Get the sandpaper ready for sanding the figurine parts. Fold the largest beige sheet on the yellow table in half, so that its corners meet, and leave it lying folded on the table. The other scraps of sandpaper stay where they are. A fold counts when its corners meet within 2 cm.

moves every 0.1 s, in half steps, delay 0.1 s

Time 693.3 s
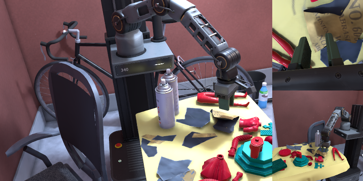C528 R571657494500600500437500423030e525566550

R512502489
R505500494
R501500498
hold
hold
R502508497
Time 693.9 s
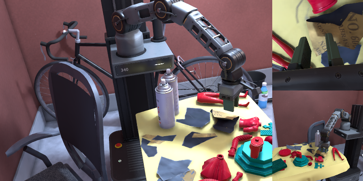C528 R574657492500600500437500423030e525568549

R505516494
R503524492
R501526496
R501526498
R501528498
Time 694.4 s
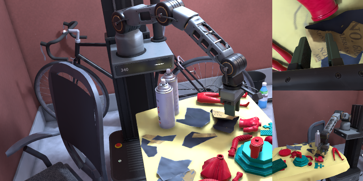C528 R574662490500600500437500423030e526573548

R501526498
R500526500
R500524500
R500522500
R500520500
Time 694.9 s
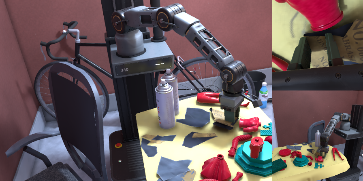C528 R575669490500600500437500423030e527579547

R499520502
R499522502
R499524502
R497524500
hold
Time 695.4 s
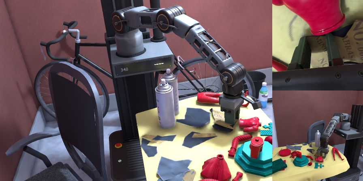C528 R575671490501600499437500423030e527580547

hold
R499514502
R499504502
R499494502
R499482502
R498470503
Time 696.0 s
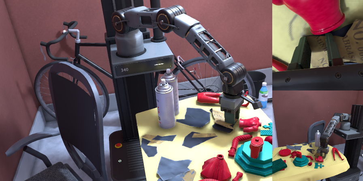C528 R575669490500600500437500423030e527578547

R496462505
R494462511
R493464515
R489468520
R487474520
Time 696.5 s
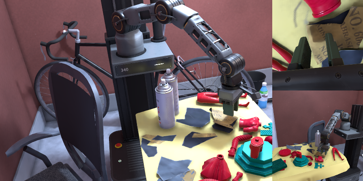C528 R573661492500600499437500423030e526570549

R490486513
R496496505
hold
hold
R491500511500502500470
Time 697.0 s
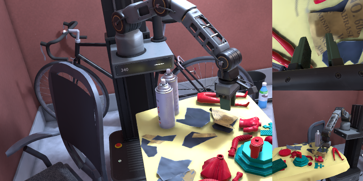C528 R571658495500600499437500423030e525564550

R481502521500504500500
R473504527
R468508531
R471516530
R473520527
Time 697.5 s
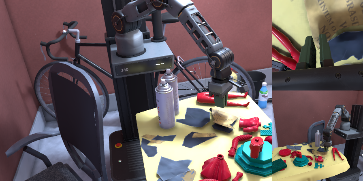C528 R565659501500600499435500424006e523558552

R481526521
R487528513
R492528507
R498526503
R499524502
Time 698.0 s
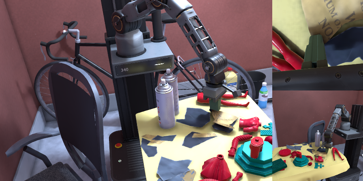C528 R561667505500600499435500424000e523558552

R500522500
R500520500
R500520500
R500520500
R499522502
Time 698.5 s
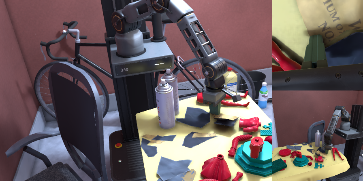C528 R562671505500600499435499424000e523561551

R499520502
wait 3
R499512502
R499502502
R499494502
R500486500
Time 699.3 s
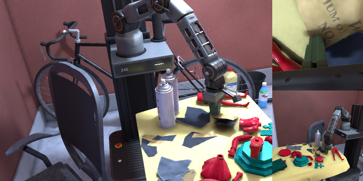C528 R562671505500600499435500424000e523561551

R500480500
R500474500
R501470498
R501468498
R502468497
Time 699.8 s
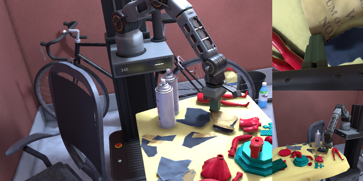C528 R562665505500600499435500424000e522557552

R504472495
R502482497
hold
hold
hold
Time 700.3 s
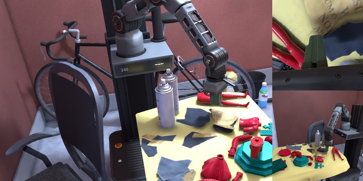C528 R562659505500600499435500424000e521554554

R510506490500502500500
R518512481500504500500
R523516475
R523520475
R519522479
R514526486
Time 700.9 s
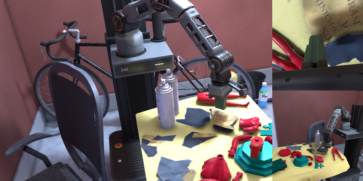C528 R567663500500600500434500425000e524563551

R507526491
R504524495
R501524498
R500524500
R500524500
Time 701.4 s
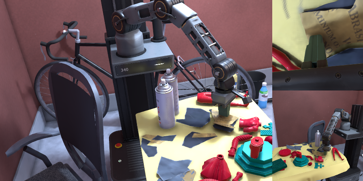C528 R569669498500600500434500425000e525568549

R500522500
R499522502
R499520502
R499510502
R500500500
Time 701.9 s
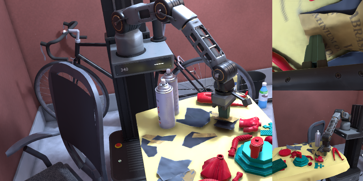C528 R569671498500600499434499425000e526570549

R500486500
R502474497
R510470490
R518474484
R523484480
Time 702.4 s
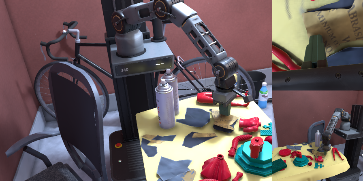C528 R570666497500600499434500425000e525567549

R526496477
R521508481
R513518487
R508520493
R502522497
